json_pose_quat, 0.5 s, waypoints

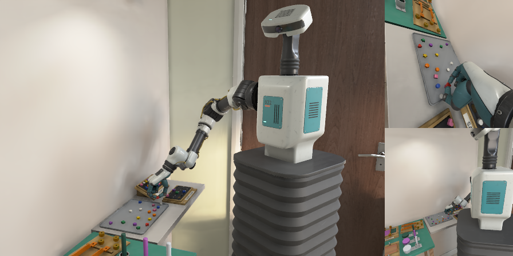R 286 -466 864, 4 0 -100, 99 -15 4, 2, tips 18 34 106, 18 58 108, 7 44 69, -10 41 62, -22 39 56. Base. Camera 883 671 1445, -56 -80 -19, -82 57 0
{"arm": {"position": [0.286, -0.466, 0.864], "rotation": [0.016, 0.758, 0.652, 0.015], "gripper": 0.002, "thumb": [0.018, 0.034, 0.106], "index": [0.018, 0.058, 0.108], "middle": [0.007, 0.044, 0.069], "ring": [-0.010, 0.041, 0.062], "little": [-0.022, 0.039, 0.056]}, "base": [0.000, 0.000, 0.000]}

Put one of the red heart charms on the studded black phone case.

{"arm": {"position": [0.278, -0.466, 0.861], "rotation": [0.012, 0.734, 0.679, 0.014], "gripper": 0.001, "thumb": [0.018, 0.035, 0.106], "index": [0.018, 0.056, 0.108], "middle": [0.007, 0.044, 0.070]}}
